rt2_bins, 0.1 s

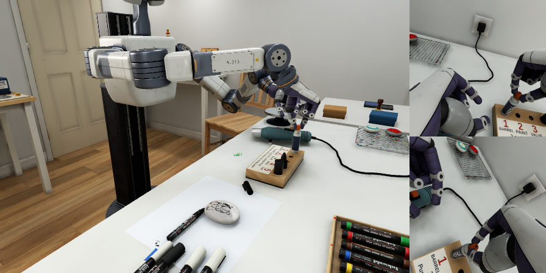R 719 -33 118, 0 0 -100, 77 64 0, 1, tips 15 34 124, 16 56 126, 7 45 63, -10 42 56, -22 42 51. L 660 57 121, 28 -71 -64, -93 -37 0, 11, tips 15 -28 124, 15 -65 125, 6 -44 74, -10 -41 66, -21 -39 60. Base. Camera 881 -791 350, -52 78 -35, 83 55 0

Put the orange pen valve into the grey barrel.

0 128 128 128 128 128 128 248 128 125 128 128 131 129 128 128 128 128 127 128 128 128 128 128 128 128 128 128 128 224 128 128 128 128 128 128 128 128 128 128 128 128 128 128 128 128 128 128
